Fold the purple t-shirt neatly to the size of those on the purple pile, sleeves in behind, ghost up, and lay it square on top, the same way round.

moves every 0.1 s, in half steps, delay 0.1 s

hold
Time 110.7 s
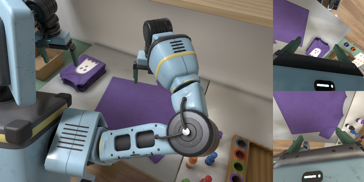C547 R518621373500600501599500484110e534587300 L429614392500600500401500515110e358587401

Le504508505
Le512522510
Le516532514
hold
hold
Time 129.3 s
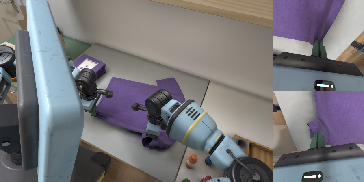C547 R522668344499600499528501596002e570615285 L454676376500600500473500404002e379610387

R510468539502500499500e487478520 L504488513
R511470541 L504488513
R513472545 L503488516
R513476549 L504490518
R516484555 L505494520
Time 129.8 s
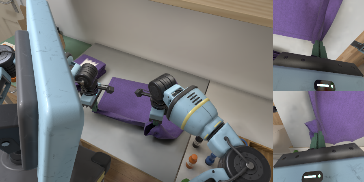C547 R525659355499600500528500596002e567611291 L455673379500600500473500404002e379609387

R517494556 L505498520502500499500
R516504555 L505500520
R514512551 L505504520
R512520547e482506531 L504506518
R512526543e484504526 L503508516
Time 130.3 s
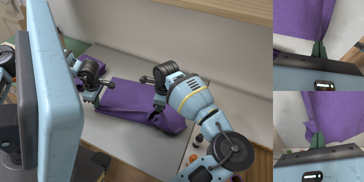C547 R529658369499600500528500596002e562611300 L457672385500600500473500404002e380610387

R510526539 L503508514
R510526535 L503508512
R508528530 L503510510
R506526526 L503508510
R507524523 L502508508
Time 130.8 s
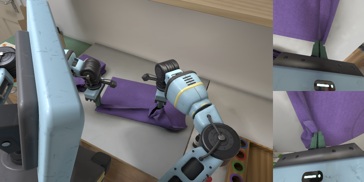C547 R532665379499600500528500596002e558614307 L458675388500600500473500404002e381612387

R506524522 L501508506
R504522518 L503508505
R503518514 L503506505
R504510507
R501504502
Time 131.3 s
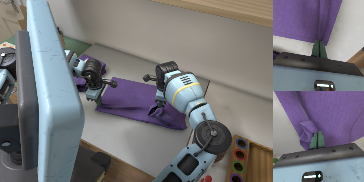C547 R534671385500600500528500596002e555617311 L458677390500600500473500404002e382613388

L500500500
R500500500
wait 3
R501508502 L500504500
R500518504 L501506502
R501524506 L502510504
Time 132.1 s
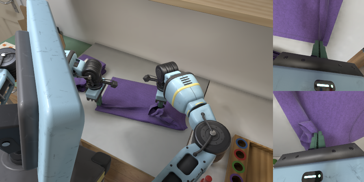C547 R534672385500600500528500596002e555618311 L458677390500600500473500404002e382613388

R502526508 L502510504
R504524507 L501510502e502496499
R503520505500500500510 L499508503500500500510e502496499
R501512506500500500508 L500504504500500500508
R502506508500500500509 L501504506500500500509
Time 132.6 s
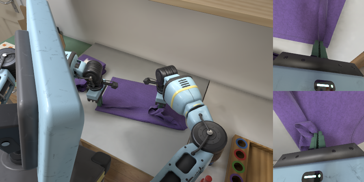C547 R534678387500600500528500596010e555621313 L458679391500600500473500404009e382613388

R503498510 L503500510
R503500510500500500516 L503500510500500500515
R503500510 L503500510
R503500510 L503500510
R502500513 L503500512
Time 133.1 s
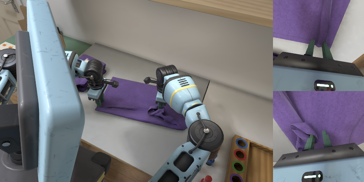C547 R535679389499600500528500596026e553622315 L459680393500600500473500404026e383614388

R503500516e486494513 L504500518
R506500517 L505500520
R506500517 L505500520
R504502518 L505500520
R504500518 L505500520
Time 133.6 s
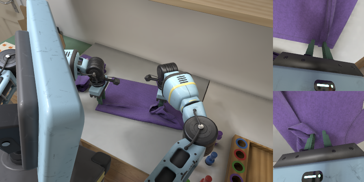C547 R536679393499600500528500596027e550622318 L460680398500600500473500404026e384615388

R504500518 L506500517
R506502517 L506500517
R503502510 L503500512
hold
hold
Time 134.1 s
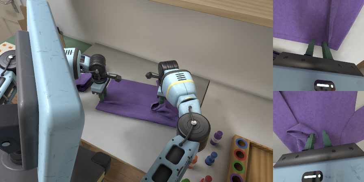C547 R537679398499600500528500596027e546623321 L462680402500600500473500404026e386616388

hold
hold
R502496504 L500496504
R502490508 L501490506
R503478510 L504480507
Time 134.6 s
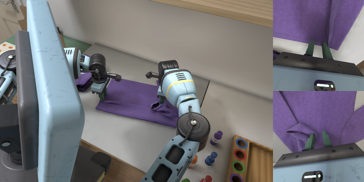C547 R538678398499600500528500596026e546623321 L461679403500600500473500404026e386616388

R503466510 L502468508
R502452508 L502452508
R501444506 L503442505
R502442504 L501442502
R501448502 L500450500
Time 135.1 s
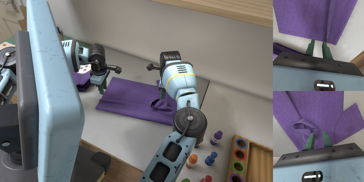C547 R538667400499600500528500596026e543619323 L462668405500600500473500404026e387611387

R500468500 L500468500
R500490500 L500488500
hold
hold
hold
hold
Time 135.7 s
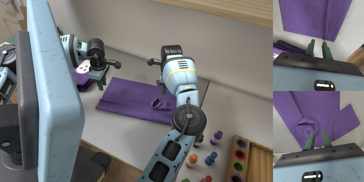C547 R538661400499600500528500596026e542615324 L462662405500600500473500404026e387608386

R490502485e514490488 L500506496
R480504468500500500505 L498514492500500500504e496498500
R472506456 L496518487
R469506455500500500503 L495516485
R469516455 L494524483
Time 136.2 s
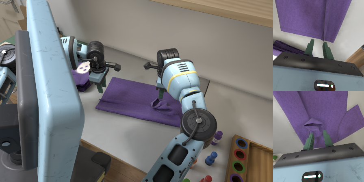C547 R533662393500600501528500596035e547613319 L462665402500600500473500404030e386608386

R472518460498500501503 L495524485500500500504
R475522468 L495524485
R481524474 L495522485
R485524483 L496518487
R490520489 L497514490
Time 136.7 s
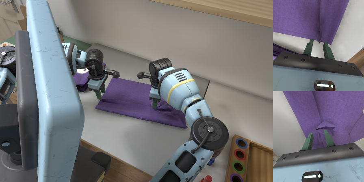C547 R527668384500600500528500596038e553615313 L460671398500600500473500404034e384610387

R495512494 L499508494
R499504498500500500503
hold
hold
hold
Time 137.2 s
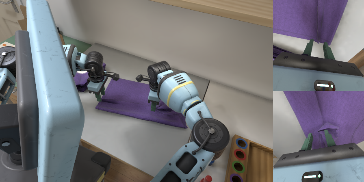C547 R526670383500600500528500596041e554616312 L460672397500600500473500404034e384611387

hold
R498508501 L498508501
R499518503500500500495 L499516503500500500497
R500526504 L499524503
R501526506500500500495 L501526502
R500526504 L500526500
R501520502 L498520501
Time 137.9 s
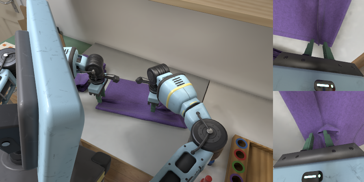C547 R526675384500600499528501596033e554619313 L460677398500600500473500404031e384614388

R501512502 L498512501
R500504500 L500504500
hold
R500500500500500500493 L500500500500500500494
hold
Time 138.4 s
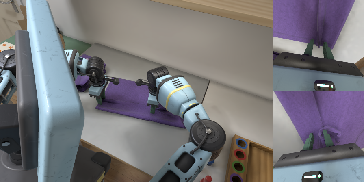C547 R526678384500600500528500596033e554620313 L460680398500600500473500404031e384615388

R500500500
hold
R500500500501500502495 L500500500500500500495
R500500500501500502496
hold
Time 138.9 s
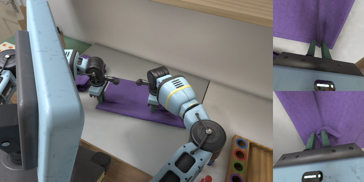C547 R526678385499600500528500596021e554621313 L460680398500600500473500404020e384615388

R500500500500500500495 L500500500500500500495
hold
hold
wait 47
R500500500500500500493 L500500500500500500494
hold
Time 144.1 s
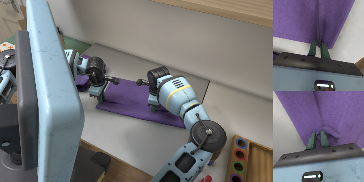C547 R526678385499600500528500596017e554621313 L460680398500600500473500404015e384615388

hold
hold
R500500500500500500497 L500500500500500500497
hold
R500500500500500500495
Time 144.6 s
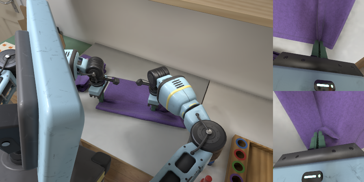C547 R526678385499600500528500596003e554621313 L460680398500600500473500404003e384615388

hold
hold
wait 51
R503484496500504500500e501486497 L501494497
R505470493500508500500e505476491 L499486494
R507458488500512500500 L497482490
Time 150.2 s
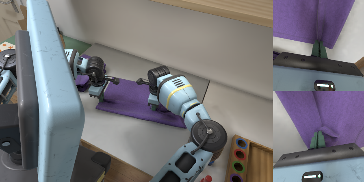C547 R526675384499600500530500595003e554620313 L460679397500600500473500404003e384615388

R507454483499514498500 L497482488
R508448480499516498500 L496480487
R509450478500518500500 L495478485
R510448475500520500500 L495478480
R512448470500522500500 L494480478
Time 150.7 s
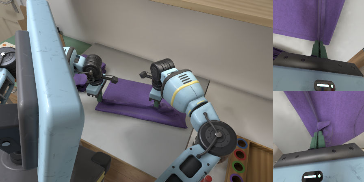C547 R528663379500600500543500590002e557613308 L458673394500600501473501404003e382612387

R512450465500522500500 L494482478
R513456463498520501500e514472469 L493484477
R510462462498520501500e515476466 L495486476
R510464462500518500500 L493488477
R510470462499516498500 L493492477
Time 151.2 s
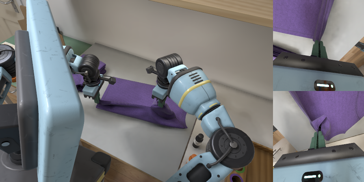C547 R531651369499600500560500580002e561607300 L457669388500600501473501404003e380609387

R509476464500516500500 L494492478498500501500
R508480467500514500500 L495496480
R507486474498512501500 L496498482
R504492485
hold
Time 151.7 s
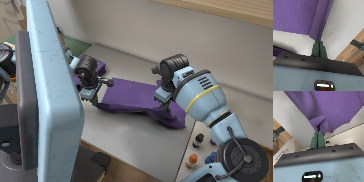C547 R533645361499600500569501572003e564605293 L456667382500600500473500404003e379608386

L498500501
hold
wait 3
R491506504500492500500
R479512508500484500500 L499500503
R469518513499476498500 L497500504
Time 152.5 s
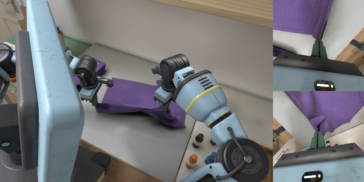C547 R532645361499600500568501574003e564605293 L455667382500600500473500404003e379608386

R463522516500472500500 L497500504
R460524518500470500500e486502527 L497498504e496492497
R458524518502468499500 L498498505
R458524518502468499500 L498498505
R460524518501470502500 L497500504
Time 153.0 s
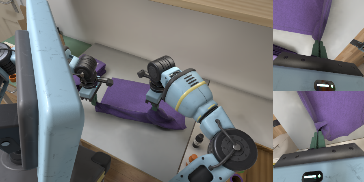C547 R523651365500600500547500588002e561606300 L455667383500600500473500404003e378607386

R467518514501476502500 L497498504
R474514511500480500500 L499498503
R485508505500488500500
hold
R500500500
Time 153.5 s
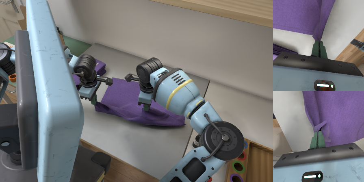C547 R515656369500600500528500596002e558609306 L454667384500600500473500404003e378607386

L500500500
hold
hold
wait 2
R497500486 L498500492
R492502470 L497502484
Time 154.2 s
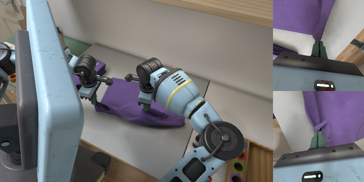C547 R515656368500600500528500596002e558609305 L454667384500600500473500404003e378607386

R489504459e515498477 L494502478
R487508455e516496474 L492502475
R487512451e516498474 L493506472
R485516452 L494508474
R485522452 L494512474
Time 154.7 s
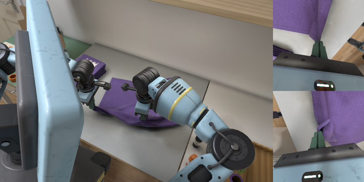C547 R511658357500600500528500596002e561608300 L453668378500600500473500404003e377606386

R486526453 L494514474
R489532459 L495516476
R489536463 L496518478
R489538468 L496520482
R491540473e507512492 L497520484
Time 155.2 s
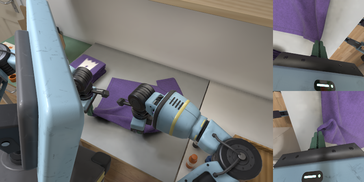C547 R508666346500600500528500596002e565612295 L451672371500600500473500404003e376607386

R494540478 L497520486
R497538484 L497520490
R496536487 L499520494
R496530493501498502510 L500516496
R497518495501498502507
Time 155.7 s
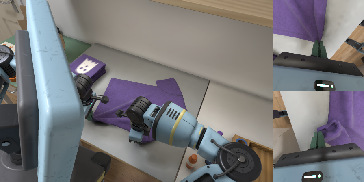C547 R506677341500600500528500596003e567616294 L451677369500600500473500404003e377610387

R499506498500500500506 L499502498
hold
hold
hold
R500498500500500500503
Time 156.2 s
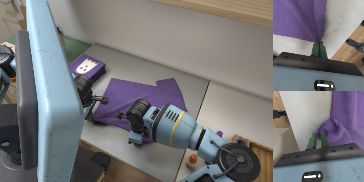C547 R506678341500600500527500596016e567617294 L451678368500600500473500404003e377610387

R500484500
R503466501500500500504
R504454505
R505452511500500500505e496476497
R507456519e494474501
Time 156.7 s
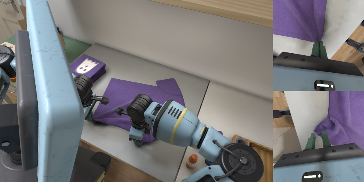C547 R507671341500600500527500596028e567615293 L451678368500600500473500404003e377610387

R510462524500500500504
R514472529
R516480532
R516490532
R514494529
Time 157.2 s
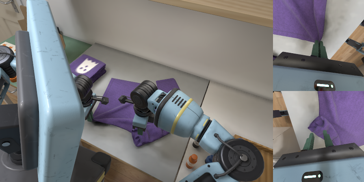C547 R510662348499600500527500596032e565611294 L451678368500600500473500404003e377611387

R506498517
R501500506500500500503
hold
hold
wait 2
R495504507500492500500
